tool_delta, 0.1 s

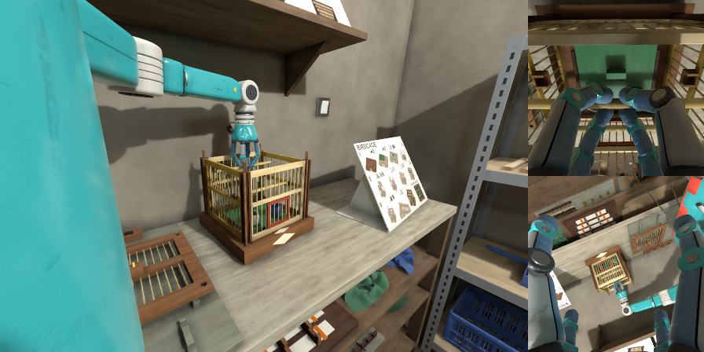R 355 -80 -92, -48 77 42, -71 -62 33, 126, tips 0 -73 123, 72 0 123, 0 72 123, -72 0 123. L -59 151 652, 1 100 0, 10 0 99, 13, tips 0 13 122, 13 0 123, 0 -13 123, -13 0 123. Base. Head 55 16. Camera 354, 0 28 96, 100 0 0

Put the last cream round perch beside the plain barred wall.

R500500500t500500500m500500500 L499501509500500500487t500496498i492502496m501508496r506502497 B500500500
